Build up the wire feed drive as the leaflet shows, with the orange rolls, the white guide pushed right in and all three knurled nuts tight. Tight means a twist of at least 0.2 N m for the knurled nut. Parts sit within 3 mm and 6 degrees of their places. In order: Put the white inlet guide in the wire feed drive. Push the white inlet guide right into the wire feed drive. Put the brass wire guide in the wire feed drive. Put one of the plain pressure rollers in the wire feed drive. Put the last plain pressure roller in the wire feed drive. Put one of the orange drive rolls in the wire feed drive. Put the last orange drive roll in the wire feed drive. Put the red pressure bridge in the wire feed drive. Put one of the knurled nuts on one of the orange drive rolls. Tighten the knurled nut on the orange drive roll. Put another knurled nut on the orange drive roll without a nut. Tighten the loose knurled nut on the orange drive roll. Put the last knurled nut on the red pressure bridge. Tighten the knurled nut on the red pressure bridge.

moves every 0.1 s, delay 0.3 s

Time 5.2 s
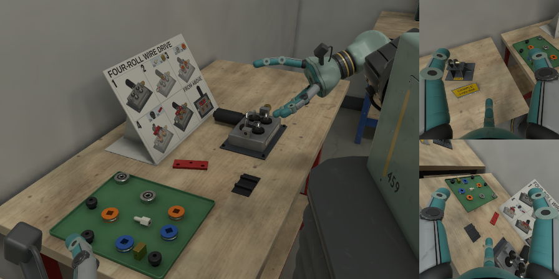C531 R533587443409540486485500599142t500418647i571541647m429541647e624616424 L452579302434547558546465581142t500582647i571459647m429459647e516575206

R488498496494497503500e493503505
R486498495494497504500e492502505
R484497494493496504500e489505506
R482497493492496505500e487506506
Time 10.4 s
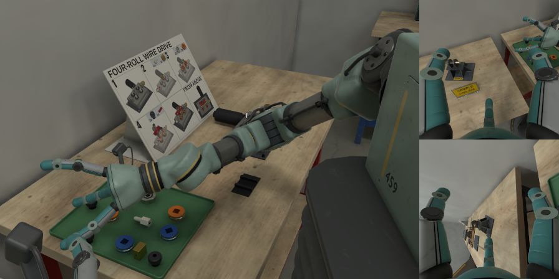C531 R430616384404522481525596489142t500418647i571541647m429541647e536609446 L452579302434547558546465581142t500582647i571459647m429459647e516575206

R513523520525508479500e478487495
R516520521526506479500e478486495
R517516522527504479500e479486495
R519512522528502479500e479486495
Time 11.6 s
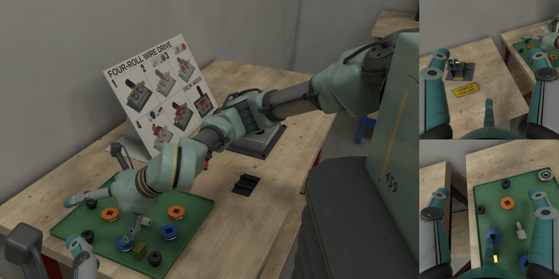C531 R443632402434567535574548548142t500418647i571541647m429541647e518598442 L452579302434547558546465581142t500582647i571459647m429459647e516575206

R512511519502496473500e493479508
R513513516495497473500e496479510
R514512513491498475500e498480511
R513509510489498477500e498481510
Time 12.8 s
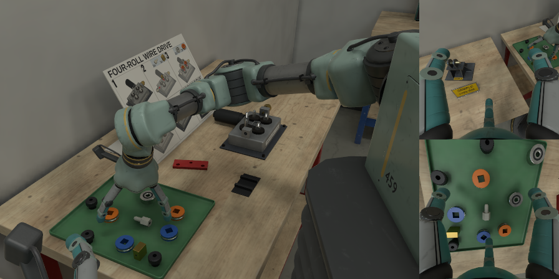C531 R455637412484596523578497562142t500418647i571541647m429541647e514581449 L452579302434547558546465581142t500582647i571459647m429459647e516575206

R505492497490500494500
R504492496491500495500
R503492497492500496500
R503493498493500496500
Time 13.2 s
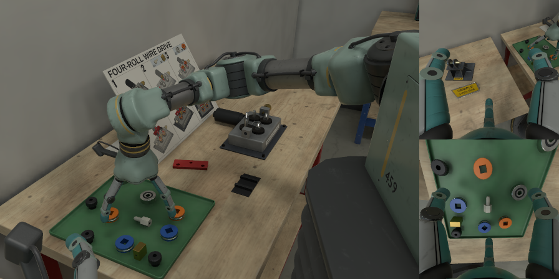C531 R457636411494599511578497563142t500418647i571541647m429541647e514578451 L452579302434547558546465581142t500582647i571459647m429459647e516574206

R503494498495500497500e499495501
R502495499496500498500e499495501
R502497499
hold
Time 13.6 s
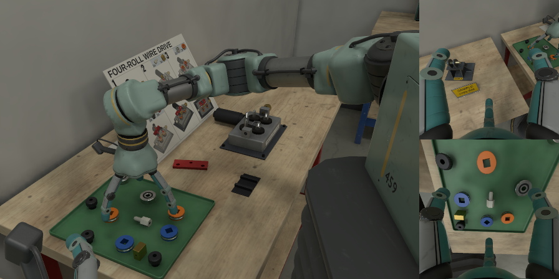C531 R458634410499600503578499563142t500418647i571541647m429541647e515576452 L452579302434547558546465581142t500582647i571459647m429459647e516575206

hold
hold
hold
hold
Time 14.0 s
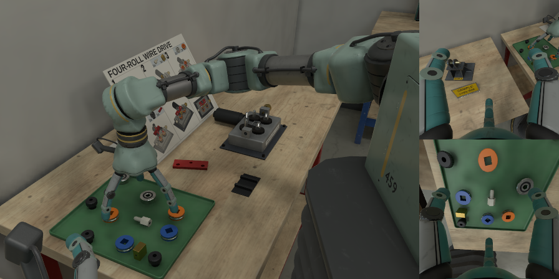C531 R458633410500600500578500563142t500418647i571541647m429541647e515575453 L452579302434547558546465581142t500582647i571459647m429459647e516575206

R502497500
hold
hold
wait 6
Rt500501500i499500500m501500500
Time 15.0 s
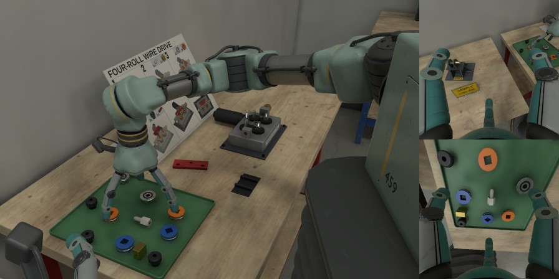C531 R459633410500600500578500563142t500418647i571541647m429541647e515575453 L452579302434547558546465581142t500582647i571459647m429459647e516575206

R501500500500501500500t500509500i492496500m508496500
R502501501t500512500i490494500m510494500
R502501501500502500500t500511500i491494500m509494500
R502500502t500508499i491495499m509495499
R502499502500502500500t500506500i491495500m509495500
R502499502t500505500i490495500m509495500
R503503502500502500500t500506500i490494500m510494500
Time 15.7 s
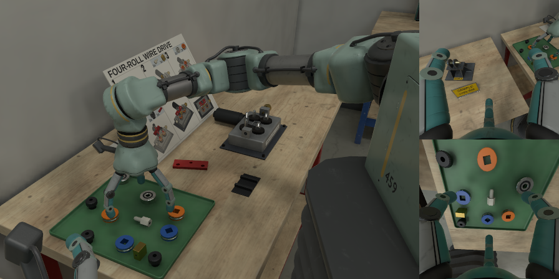C531 R459633410500600500579500562123t500430647i560535647m440535647e515575453 L452579302434547558546465581142t500582647i571459647m429459647e516575206

R503509501t500507500i490494500m510494500
R503516502500502501500t500508500i490494500m510494500
R502522502t500508500i490494500m510494500
R502525501t500508500i490494500m510494500
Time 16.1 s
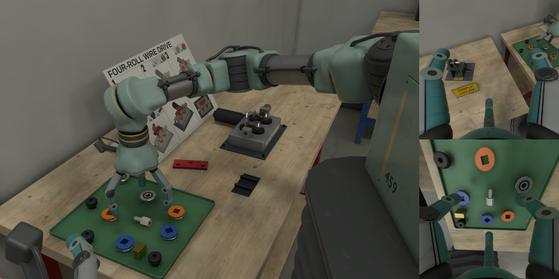C531 R459634411500600500580500560101t500438647i549528647m451528647e515575453 L452579302434547558546465581142t500582647i571459647m429459647e516575206

R501524500500501500500t500508500i490494500m510494500
R501521500t500508500i489494500m511494500
R501516500t500511500i489494500m511494500
R501511500t500512500i489494500m511494500
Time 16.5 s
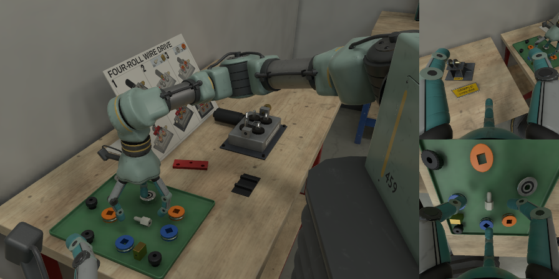C531 R460641411500600500581500559077t500447647i537522647m462522647e517578453 L452579302434547558546465581142t500582647i571459647m429459647e516575206

R501506500t500512500i495497500m505497500
Rt500512500i495497500m505497500
Rt500512500
Rt500503499i494496498m506496498
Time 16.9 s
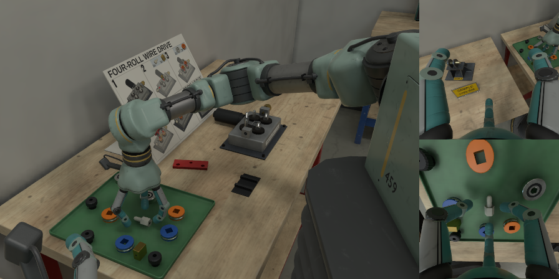C531 R459646411500600500581500559050t500460647i525515647m474515647e517582452 L452579302434547558546465581142t500582647i571459647m429459647e516575206

R501499500t500511496i484490493m517490493
Rt500502499i497498499m503498499
Rt500511497i490495496m510495496
Rt500499502i509505503m491505503
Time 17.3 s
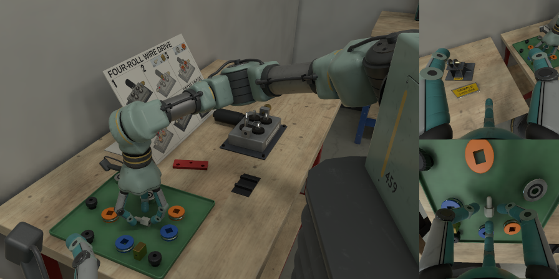C531 R459646411500600500581500559035t500471646i520512646m479512646e517582452 L452579302434547558546465581142t500582647i571459647m429459647e516575206

hold
Ri509505503
hold
hold
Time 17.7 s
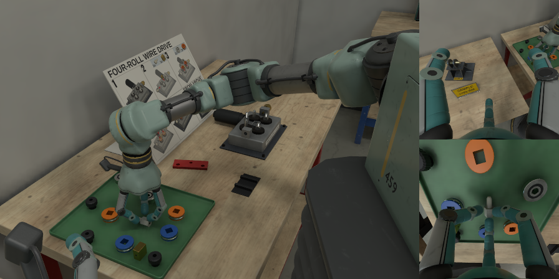C531 R459647411500600500581500559022t500478645i515509644m485509644e517582452 L452579302434547558546465581142t500582647i571459647m429459647e516575206

hold
R501500500
R502501500
R502503500
R502504500
R501505500
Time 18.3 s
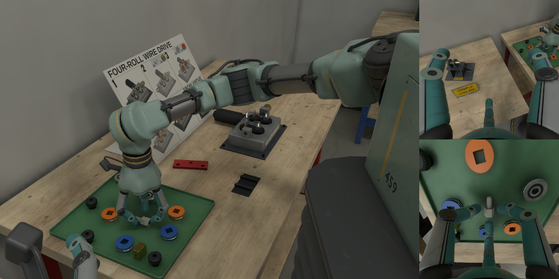C531 R459647411500600500581500559034t500475646i522512646m478512646e517582452 L452579302434547558546465581142t500582647i571459647m429459647e516575206

R501505500
R501505500
R501505500
R501505499
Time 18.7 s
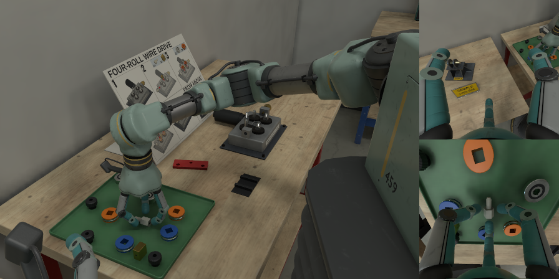C531 R460648411500600500581500559034t500475646i522512646m478512646e517583451 L452579302434547558546465581142t500582647i571459647m429459647e516575206

R501505499
R501504499
R501504500
R501499500m500500501
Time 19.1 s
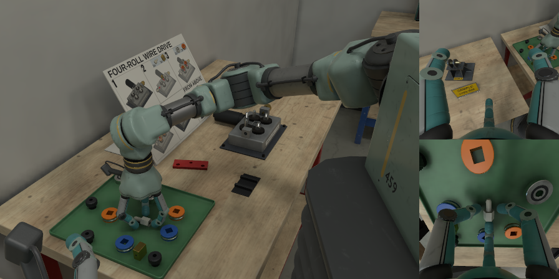C531 R460650411500600500581500559034t500475646i522512646m478512646e518584451 L452579302434547558546465581142t500582647i571459647m429459647e516575206

Ri500500501
Rt500499501
hold
hold
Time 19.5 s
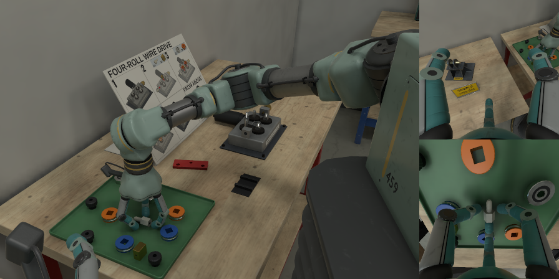C531 R459650411500600500581500559034t500475646i522513646m478512646e518584451 L453579301434547558546465581142t500582647i571459647m429459647e516575206

hold
R502500500
Rt500502500i499499500m501499500
R503500500t500506498i494496498m507496498
R504500499t500510496i488493495m512493495
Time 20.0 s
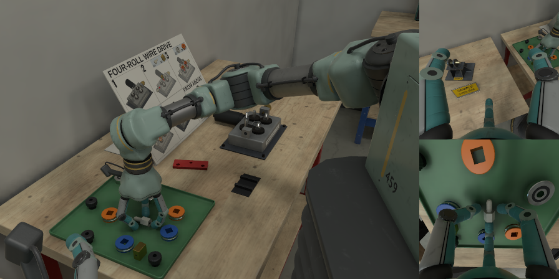C531 R459650411500600500581500559034t500475647i521513647m479512647e517584451 L452579302434547558546465581142t500582647i571459647m429459647e516575206

R504500499t500511495i486492493m514492493
Rt500509497i489493495m511494495
Rt500506498i492495497m507496497
Rt500504499i495496498m504498499
Ri494496497
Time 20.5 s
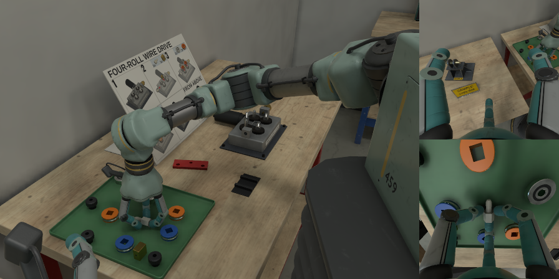C531 R460651411500600500581500559020t500481645i515509645m485508644e518584451 L452579302434547558546465581142t500582647i571459647m429459647e516575206

Rt500505498
R501499500m505497498
hold
hold
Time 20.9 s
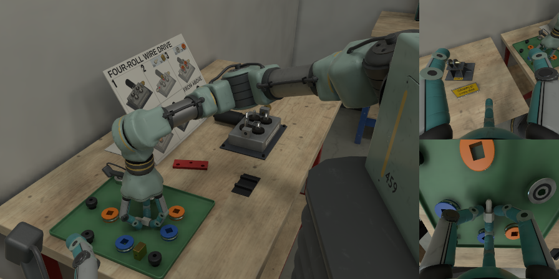C531 R460651411500600500581500559021t500481645i516509645m485509645e518584451 L452579302434547558546465581142t500582647i571459647m429459647e516575206

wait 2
R501490500
R502480501500500502500
R504463504501503507500
R510451510503507513500
R523447525505516523500
R538451541507525530500i495495497
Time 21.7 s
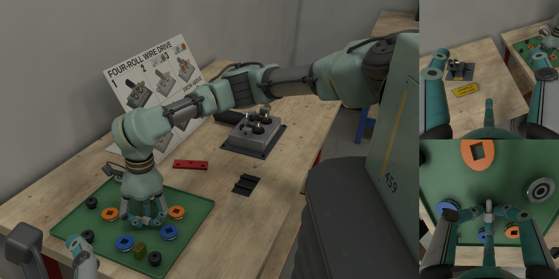C531 R460649411500600500581500559020t500481645i515509645m485509645e518583452 L452579302434547558546465581142t500582647i571459647m429459647e516575206

R551465556506535533500
R557477564504542532500t500506498i494494497m506496497
R559487568500546526500t500507497i492494496m507496496
R558493569496548518500t500508497i491493495m508495496
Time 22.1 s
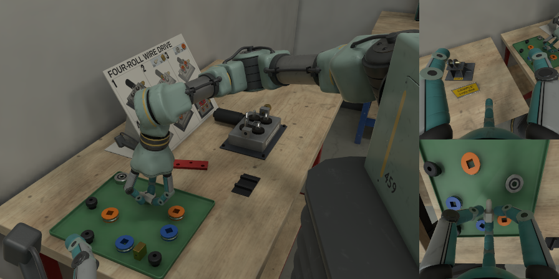C531 R464635417481598506586514548020t500481645i516509645m485508645e527576462 L452579302434547558546465581142t500582647i571459647m429459647e516575206

R558496570492549511500
R557498571489549505500t500508496
R558498573485550499500t500505498i495495497m503498499
R557498574480550493500
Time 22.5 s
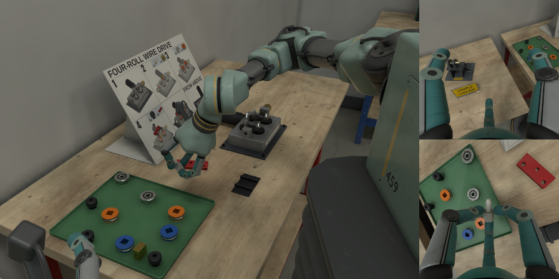C531 R481629437460589523591540508020t500481645i516509645m486508645e553567474 L453579302434547558546465581142t500582647i571459647m429459647e516575206

R557498575476547487500
R555500573473543484500
R548507565474534484500t500506497i493494496m505497497
R539516553476525486500t500508497i492494496m506496497
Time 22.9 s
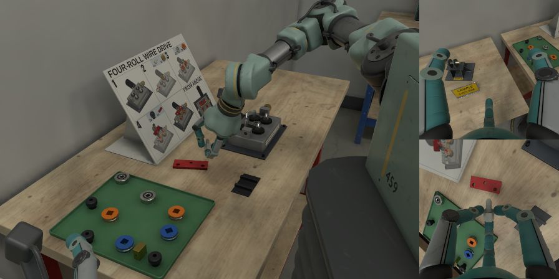C531 R499629459472592528581539456020t500481645i516509645m486508645e572551478 L452579302434547558546465581142t500582647i571459647m429459647e516575206

R525523534483515491500t500505498i495495497m503498498
R514525518
R506519506
R503511501
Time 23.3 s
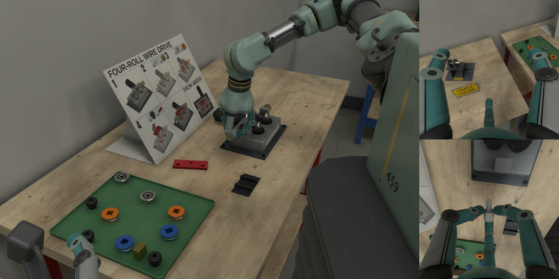C531 R515632480496600509560510421020t500481645i516509645m486508645e581542477 L453579302434547558546465581142t500582647i571459647m429459647e516575206

hold
hold
hold
hold
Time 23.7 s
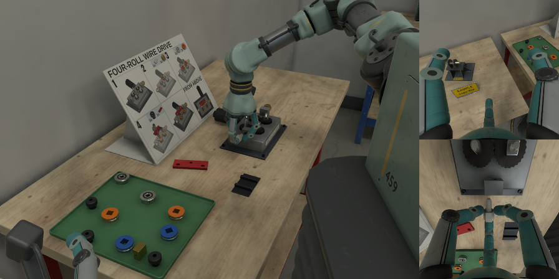C531 R518639484500600500555500416020t500481645i516509645m486508645e579544477 L452579302434547558546465582142t500582647i571459647m429459647e516575206

hold
hold
hold
hold
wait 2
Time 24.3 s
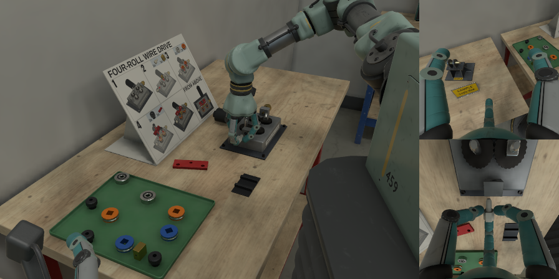C531 R518639484500600500555500416020t500481645i516509645m486508645e579544477 L452579302434547558546465582142t500582647i571459647m429459647e516575206

R502498499501501500500
R504498498502501499500
R505498498503501499500
R506497498504500498500
R506498500
R505498502
R505498504
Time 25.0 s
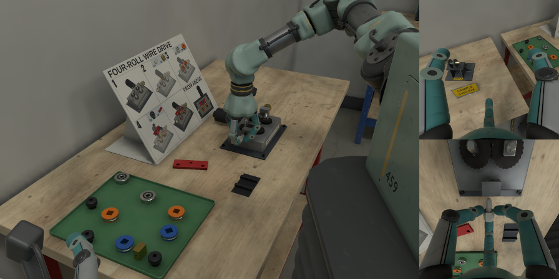C531 R519639484501600502554501416020t500481645i516509645m486508645e579544477 L452579302434547558546465582142t500582647i571459647m429459647e516575206

R504498505t500506497m502498499
R504498506
R504499506
R505499506
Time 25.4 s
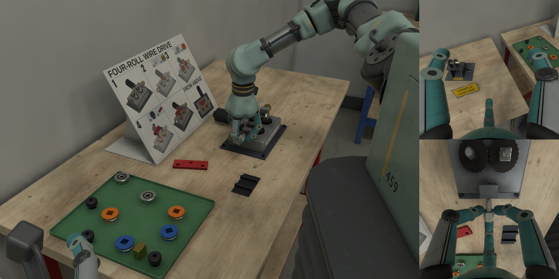C531 R520639485502600504554502416020t500481645i516509645m486508645e579543477 L452579302434547558546465582142t500582647i571459647m429459647e516575206

R505499506
R505498506
R504498506
R504498506
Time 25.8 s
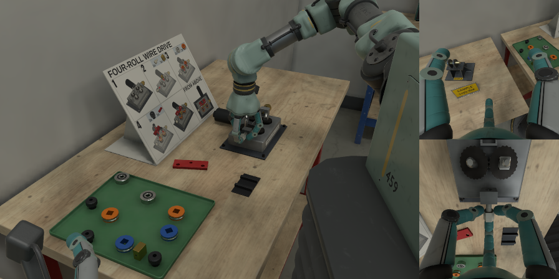C531 R521639487502600504554502416020t500481645i516509645m485508645e580543477 L452579302434547558546465582142t500582647i571459647m429459647e516575206

R504498506
R504498506
R504498506
Ri494493496
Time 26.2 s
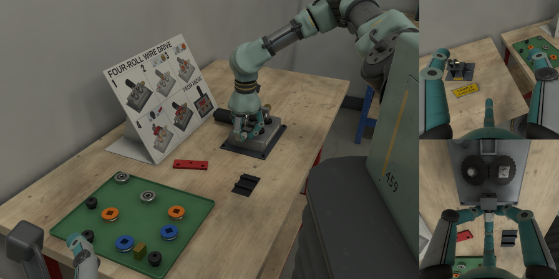C531 R523639489502600504554502416020t500481645i516509645m485508645e580542477 L452579302434547558546465582142t500582647i571459647m429459647e516575206

R501498498t500507497i493491495m505498498
hold
hold
hold
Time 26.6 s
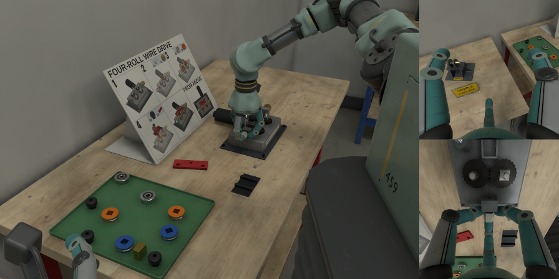C531 R523639490502600504554502416020t500482645i515510645m485508645e581542477 L452579302434547558546465582142t500582647i571459647m429459647e516575206

hold
hold
Rt500504499i496495498m502499499
Rt500501500i499500500m501500500
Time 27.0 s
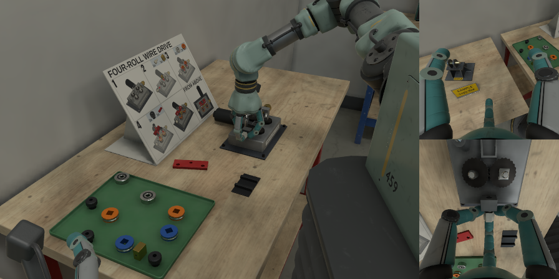C531 R523639489502600504554502416020t500481645i515509645m485508645e581542477 L452579302434547558546465582142t500582647i571459647m429459647e516575206

Rt500499500i501501500m499501500
Rt500497500i502501500m497501500
Rt500496500i503501500m496502500
Ri503501500
Rt500497500
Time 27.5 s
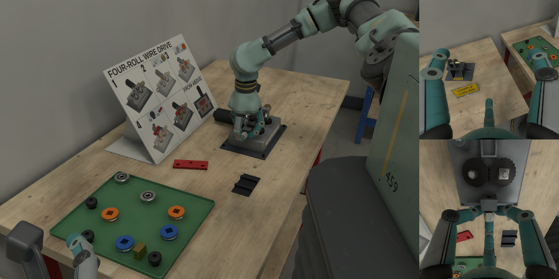C531 R523639489502600504554502416022t500480645i517510645m485509645e581542477 L452579302434547558546465582142t500582647i571459647m429459647e516575206

hold
hold
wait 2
R501499499t500501500
R502499500
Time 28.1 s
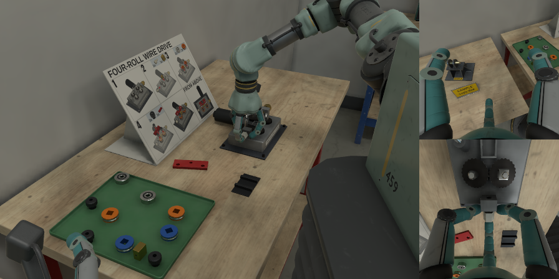C531 R523639490502600504554502416030t500476645i520512645m481511645e581542477 L452579302434547558546465582142t500582647i571459647m429459647e516575206

R503499502
R504498504
R504498506
R505498506
R505498506
R505498506
R505499507
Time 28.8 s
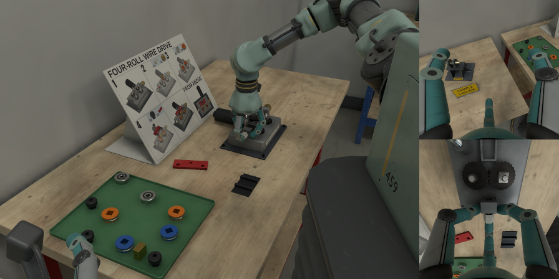C531 R523639491502600504554502416030t500476645i520512645m481511645e581542477 L452579302434547558546465582142t500582647i571459647m429459647e516575206

R505499507t500500499
R505499508m503498499
R501499499m505497498
Rm507496498
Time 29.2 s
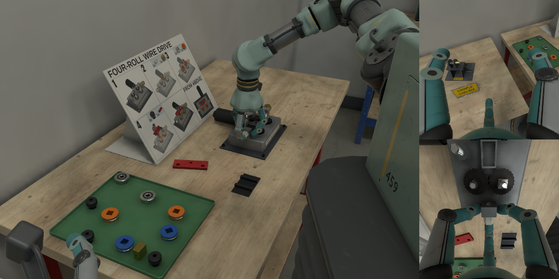C531 R524639492502600504554502416032t500476645i520512645m478512646e581541477 L452579302434547558546465582142t500582647i571459647m429459647e516575206

Rm509495497
hold
Rm508495497
Rm508495497
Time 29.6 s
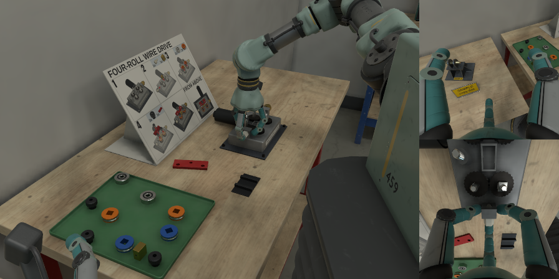C531 R524639493502600504554502416033t500476645i520512645m477513646e581541477 L452579302434547558546465581142t500582647i571459647m429459647e516575206

Rt500497501i502501500m505497498
R501499499t500496501i504502500m503498498
R500499497t500496502i504502501m502499499
R500497496m501500499
R500494496i502501501m501500500
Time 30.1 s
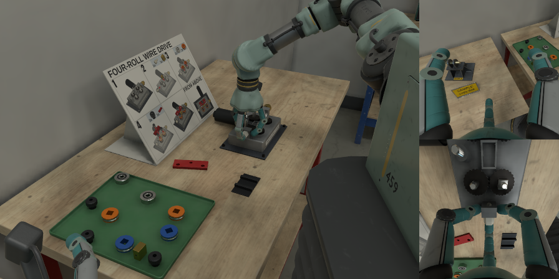C531 R524639492502600504554502416033t500475645i521512645m479512646e581541477 L452579302434547558546465581142t500582647i571459647m429459647e516575206

R500487496t500499500m500501500
R499479496m497502501
R495468490502502501500m496502501
R490460481504505503500
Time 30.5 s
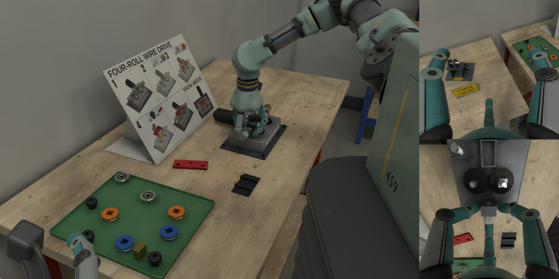C531 R524638492502600504554502416038t500472647i524514646m479512645e581541477 L452579302434547558546465582142t500582647i571459647m429459647e516575206

R480463464509510507500m498501501
R471471447514514512500
R463483433514520516500
R458491427512525520500
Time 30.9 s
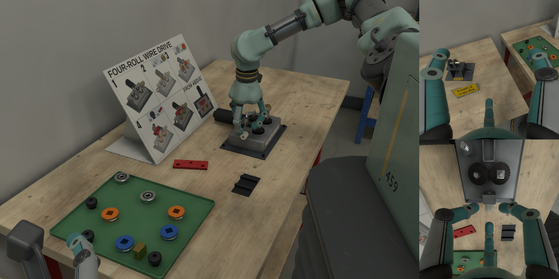C531 R522629489501600506552505415041t500471646i524514647m476514646e583538477 L452579302434547558546465582142t500582647i571459647m429459647e516575206

R456496424506530523500
R455497423501533524500
R454498422495535524500
R453498422489536521500
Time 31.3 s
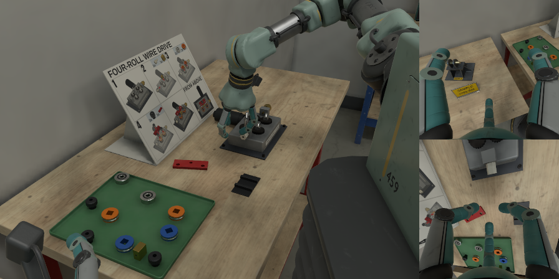C531 R511624471489597522532524408042t500471646i525514647m475515647e581539477 L452579302434547558546465582142t500582647i571459647m429459647e516575206

R453498422485536519500e435563487
R453498422482535517500
R453498422480535514500
R453498422479534511500
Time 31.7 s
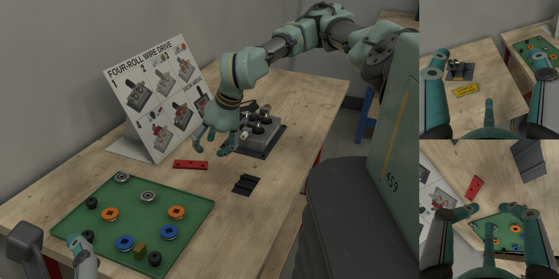C531 R496624448474594524492523403042t500471646i525514647m475515647e567556477 L452579302434547558546465582142t500582647i571459647m429459647e516575206

R452498422478535505500
R452500422477535499500
R452504423479534493500
R453511424482532487500
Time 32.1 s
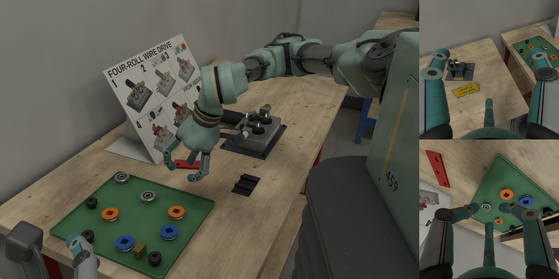C531 R481624424468593516456500410042t500471646i525514647m475515647e546572471 L452579302434547558546465582142t500582647i571459647m429459647e516574206

R458521433487527482500
R465531445491522478500
R476535462495515481500
R487533478497509486500e478519465
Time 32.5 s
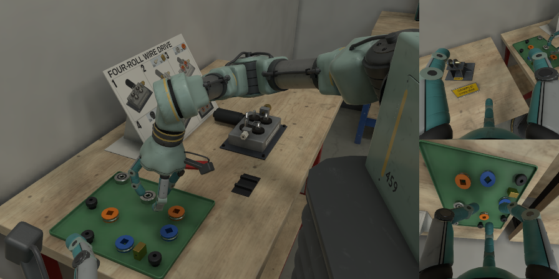C531 R466627401479598505427487433042t500471646i525514647m475515647e522580457 L452579302434547558546465582142t500582647i571459647m429459647e516574206

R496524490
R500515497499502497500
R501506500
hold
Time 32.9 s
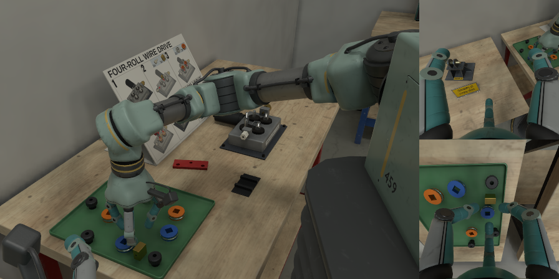C531 R459637389499600501416499446042t500471646i525514647m475515647e507583441 L452579301434547558546465581142t500582647i571459647m429459647e516574206

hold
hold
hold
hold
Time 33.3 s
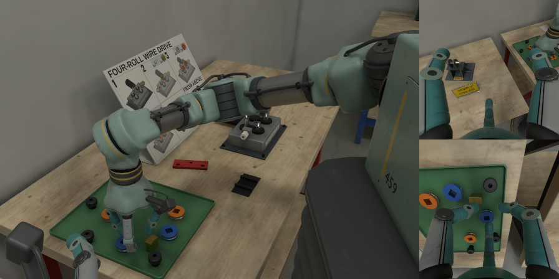C531 R459640388500600500415500447042t500471646i525514647m475515647e507586439 L452579302434547558546465582142t500582647i571459647m429459647e516575206

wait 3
R507496505
R512495510t500503499i495497498m505497498
R517496515t500503500i498499500m502499500
R519499516t500503500i496497499m504497499
R515501513t500501501i501500501m499500501
